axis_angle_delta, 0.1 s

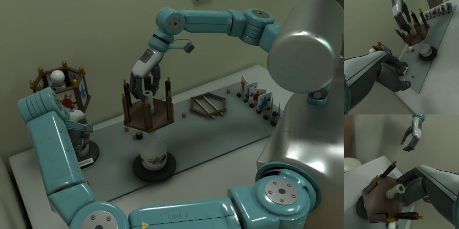R 562 -56 309, 0 0 -100, 39 92 0, 21, tips 15 30 124, 24 66 126, 6 65 125. L 579 220 313, 0 0 -100, -50 87 0, 34, tips 15 -22 124, 24 -71 125, 7 -71 125. Base. Camera 2 682 927, 43 -67 -60, -86 -51 -5

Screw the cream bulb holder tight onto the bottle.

right position: -0.1 0.1 0.0; rotation: 0.02 -0.01 -1.00 25.7; gripper: 0.6; thumb: 0.2 1.4 -0.4; index: -0.2 -0.9 -0.2; middle: 0.0 -0.8 -0.3
left position: 0.0 0.0 0.0; rotation: 0.68 -0.35 -0.65 0.1; gripper: 3.4; thumb: 0.0 0.0 0.0; index: 0.0 0.1 0.0; middle: 0.0 0.0 0.0
base: 0.0 0.0 0.0
